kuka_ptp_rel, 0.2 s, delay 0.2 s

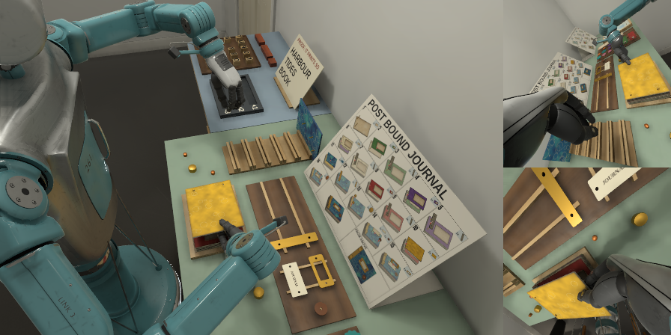R joints 40 51 -35 103 98 -88 113, 417 -177 77, -23 95 -21, -4 -22 -97, 0, tips 15 42 124, 21 52 126, 5 54 125. L joints 88 45 -66 113 82 -71 10, 493 111 208, 0 0 -100, -57 82 0, 6, tips 15 -36 125, 21 -57 125, 4 -57 125. Torso joints 258. Base. Camera 368 -622 781, 17 65 -74, 97 -25 1

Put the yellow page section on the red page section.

R: PTP_REL {A1 1.80, A2 -0.68, A3 -1.95, A4 0.17, A5 -2.81, A6 -1.55, A7 2.33}
R: SET_thumb({thumb_x -5.0, thumb_y -29.1, thumb_z 14.5})
R: SET_index({index_x 2.3, index_y 21.6, index_z 11.0})
R: SET_middle({middle_x -0.1, middle_y 10.2, middle_z 5.1})
L: GRIP(6.0)
